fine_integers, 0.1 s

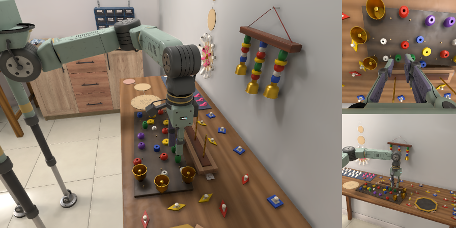R 679 -309 75, 0 0 -100, 0 100 0, 27. Base. Camera 564 -737 468, 18 82 -54, 98 -21 1
67910,-30875,7543,74,-31415,-32,2725,0,0,0

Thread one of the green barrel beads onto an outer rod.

67912,-30878,7446,71,-31441,-4,2725,-8,-17,3
